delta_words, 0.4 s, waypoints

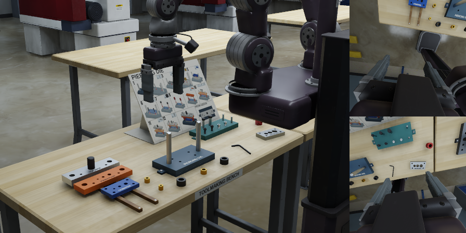R 301 437 1865, 0 100 0, 72 0 70, 94. L -30 346 1178, 0 100 0, 72 0 70, 94. Base. Camera 736, 0 33 94, 100 0 0

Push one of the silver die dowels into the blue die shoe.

R right 1 near 1 tipaway 0 L right 2 tipaway 0 B501544521
